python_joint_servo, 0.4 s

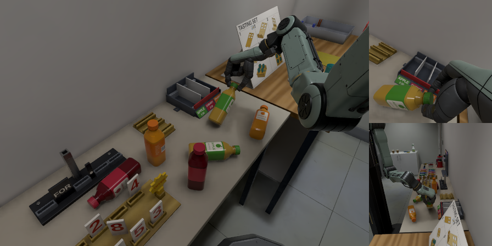R joints 44 14 89 36 -87 -48, 529 -245 124, -4 19 -98, 98 18 0, 12, tips 19 34 148, 21 78 150, 9 53 76, -14 51 68. Torso joints 780. Base. Camera 86 388 606, 56 -48 -68, -64 -77 2
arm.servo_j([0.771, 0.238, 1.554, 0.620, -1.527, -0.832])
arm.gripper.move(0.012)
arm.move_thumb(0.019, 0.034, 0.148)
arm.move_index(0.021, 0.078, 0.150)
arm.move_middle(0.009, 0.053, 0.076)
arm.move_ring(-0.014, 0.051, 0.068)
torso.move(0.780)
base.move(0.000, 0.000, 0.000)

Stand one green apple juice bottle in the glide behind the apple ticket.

arm.servo_j([0.764, 0.228, 1.586, 0.610, -1.530, -0.825])
arm.gripper.move(0.000)
arm.move_thumb(0.021, 0.048, 0.144)
arm.move_index(0.023, 0.064, 0.146)
